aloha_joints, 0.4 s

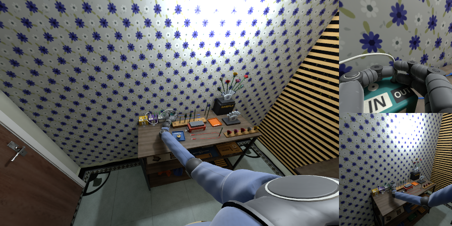R joints 31 7 -20 53 47 -10 108, 1089 -426 99, 81 -59 -7, -59 -81 0, 0, tips 0 -14 160, 15 5 160, -15 12 162. Torso joints 931. Base. Head -20 38. Camera 139 -35 899, 74 -27 -62, -34 -94 0
[0.537, 0.125, -0.352, 0.930, 0.821, -0.169, 1.879, 0.00, 0.000, -0.014, 0.160, 0.015, 0.005, 0.160, -0.015, 0.012, 0.162, 0.931, 0.000, 0.000, 0.000, -0.352, 0.666]

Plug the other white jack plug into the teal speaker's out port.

[0.511, 0.119, -0.354, 0.981, 0.847, -0.186, 1.851, 0.13, 0.000, -0.021, 0.159, 0.015, 0.020, 0.160, -0.015, 0.020, 0.160, 0.931, 0.000, 0.000, 0.000, -0.351, 0.667]
